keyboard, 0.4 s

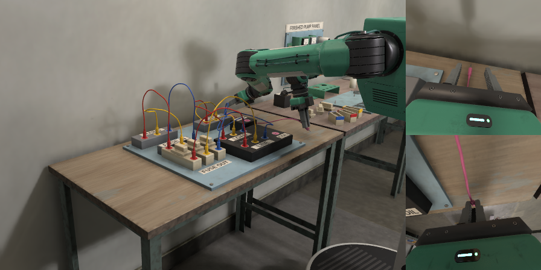R 442 508 1537, 23 95 -22, 69 1 73, 11. L 156 501 1829, -60 56 57, 69 -1 73, 56. Base. Camera 558, 1 34 94, 100 -2 0

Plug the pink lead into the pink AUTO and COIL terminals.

R> x11 L> a6 f16 w3 e1 x29
